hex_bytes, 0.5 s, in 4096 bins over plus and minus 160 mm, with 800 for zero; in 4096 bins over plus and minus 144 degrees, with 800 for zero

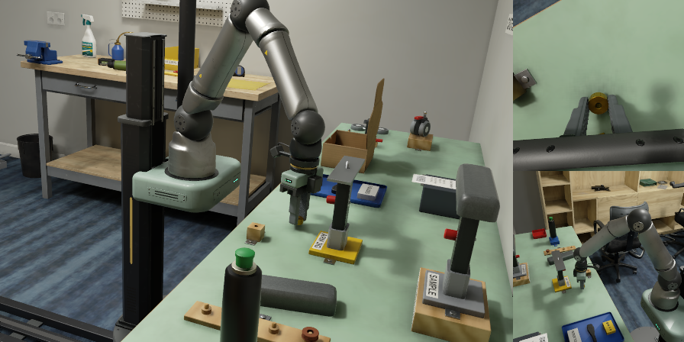R 137 494 1144, 0 100 0, 64 0 77, 26. Base. Camera 520, 2 32 95, 100 -7 0

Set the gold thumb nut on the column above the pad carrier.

6AE7AE2707FF7FB605FFF800800800
